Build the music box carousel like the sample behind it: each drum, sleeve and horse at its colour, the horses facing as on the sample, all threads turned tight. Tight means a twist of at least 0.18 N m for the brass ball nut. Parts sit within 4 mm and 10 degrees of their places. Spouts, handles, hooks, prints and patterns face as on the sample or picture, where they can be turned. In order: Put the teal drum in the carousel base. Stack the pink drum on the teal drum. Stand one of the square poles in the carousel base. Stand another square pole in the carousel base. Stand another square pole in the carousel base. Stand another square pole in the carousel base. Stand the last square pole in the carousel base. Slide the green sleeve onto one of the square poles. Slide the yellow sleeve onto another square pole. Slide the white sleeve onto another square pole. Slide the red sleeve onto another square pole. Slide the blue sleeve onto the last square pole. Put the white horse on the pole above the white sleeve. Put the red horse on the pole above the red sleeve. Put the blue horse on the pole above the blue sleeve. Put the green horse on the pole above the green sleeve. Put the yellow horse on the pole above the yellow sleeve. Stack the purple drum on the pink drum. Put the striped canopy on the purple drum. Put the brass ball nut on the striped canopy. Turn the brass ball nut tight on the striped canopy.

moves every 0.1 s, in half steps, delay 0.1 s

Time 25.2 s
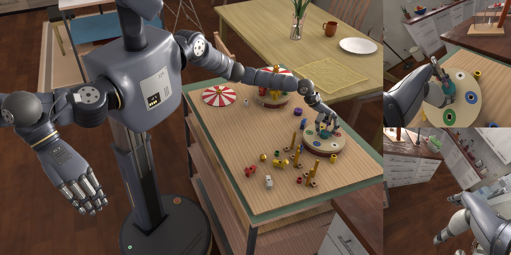C542 R432643359500600500577500436096t515488623i521606624m504606625r487607622l472604602e342618403 L632741501495592461401500512032t515478625i524432625m506431625r490457555l478458550e537694556

hold
Lt500486497i499506499m500507498
Lt500495499i500502499m500502499
L500498500t500501500i500499500m500499500
L500494500t500502500i500498500m500498500
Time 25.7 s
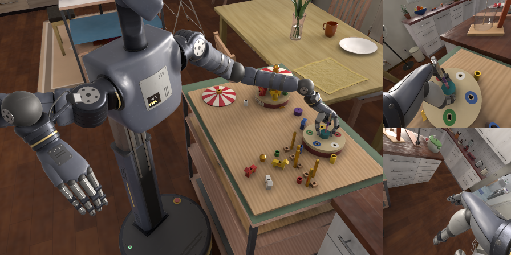C542 R432643359500600500577500436096t515488623i521606624m504606625r487607622l472604602e342618403 L632740501495592461401500512034t515479625i524431625m506430625r490457555l478458550e537694556

L500482500t500503500i500497500m500497500
L500470502500498500500t500504500i500496500m500496500
L498472510500486502500t500510500i500487500m500489500r500502504l500502504
L495478521500472502500i500488500m500489500l500501503
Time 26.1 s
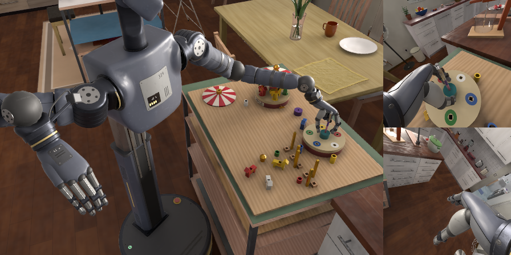C542 R432643359500600500577500436096t515488623i521606624m504606625r487607622l472604602e342618403 L632736502496592461400500510042t515484625i524427625m506426626r490457556l478458551e537693557

L494474542500466500500i500491500r500502507l501502505
L493468562500464500500r500501504l501501503
L492466582500466500500
L491464595500466500500r500500502l500500502
